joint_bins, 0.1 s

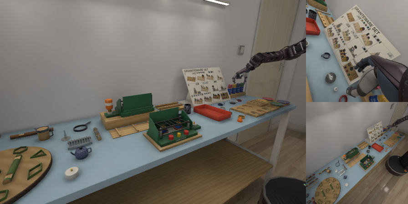R joints -24 69 7 121 33 -63 59, 392 -392 163, 1 0 -100, 91 -41 1, 50, tips 12 8 104, 20 70 106, 5 71 105, -8 34 56, -18 32 50. Torso joints 753. Base. Camera 841 831 355, 17 -94 -29, -98 -18 -1

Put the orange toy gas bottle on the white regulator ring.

119 127 145 118 138 132 116 159 128 128 128 128 128 128 128 128 128 128 128 128 128 128 128 128 128 128 128
